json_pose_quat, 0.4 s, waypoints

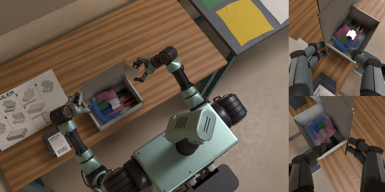R 532 -149 1024, 33 50 -80, 84 -55 0, 50, tips 0 -34 146, 12 35 147, -12 32 147. L 538 158 1023, 30 -52 -80, -87 -50 0, 51, tips 0 34 146, 12 -35 147, -12 -33 147. Base. Camera -25 294 2476, 27 -26 -93, -57 -82 6
{"right": {"position": [0.532, -0.149, 1.024], "rotation": [0.149, -0.834, -0.452, -0.280], "gripper": 0.050, "thumb": [0.000, -0.034, 0.146], "index": [0.012, 0.035, 0.147], "middle": [-0.012, 0.032, 0.147]}, "left": {"position": [0.538, 0.158, 1.023], "rotation": [0.157, 0.822, -0.477, 0.271], "gripper": 0.051, "thumb": [0.000, 0.034, 0.146], "index": [0.012, -0.035, 0.147], "middle": [-0.012, -0.033, 0.147]}, "base": [0.000, 0.000, 0.000]}

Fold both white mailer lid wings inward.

{"right": {"position": [0.526, -0.139, 1.023], "rotation": [0.156, -0.830, -0.455, -0.284], "gripper": 0.049, "index": [0.012, 0.031, 0.146], "middle": [-0.012, 0.031, 0.146]}, "left": {"position": [0.532, 0.148, 1.022], "rotation": [0.165, 0.816, -0.482, 0.274], "gripper": 0.048, "index": [0.012, -0.030, 0.147], "middle": [-0.012, -0.032, 0.146]}}
